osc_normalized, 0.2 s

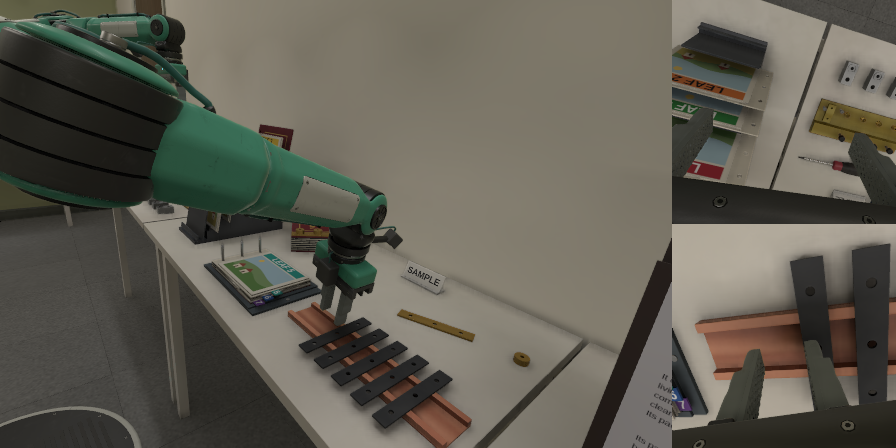R 506 -545 47, 2 19 -98, -11 -97 -20, 33. L 543 197 364, 0 0 -100, 0 100 0, 110. Base. Camera 97 -930 395, 69 66 -31, 71 -71 6

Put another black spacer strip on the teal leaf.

[-0.028, -0.088, -0.005, -0.200, 0.025, 0.000, 0.39, 0.000, 0.000, 0.000, 0.000, 0.000, 0.000, -1.00, 0.000, 0.000, 0.000]
